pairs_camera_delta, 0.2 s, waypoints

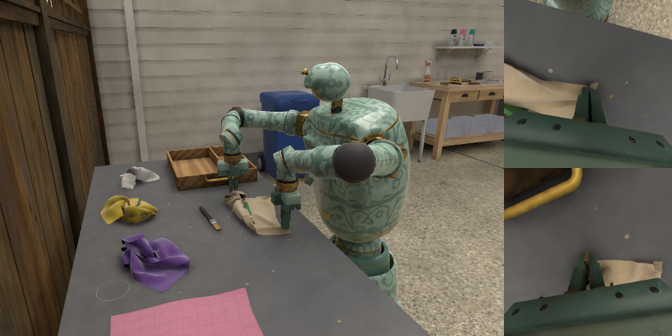R -71 88 1362, 1 94 33, 98 -8 19, 7. L 104 177 1112, 0 94 33, 32 32 -89, 2. Base. Camera 563, 0 -94 -33

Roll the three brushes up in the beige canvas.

R: position x=-1 y=-2 z=+4 rotation rx=+0.0 ry=-0.1 rz=+0.1 grip=-2 | L: position x=+0 y=+2 z=-6 rotation rx=-0.1 ry=+0.0 rz=+0.0 grip=+1 | base forward=+0 left=+0 turn_left=+0.0
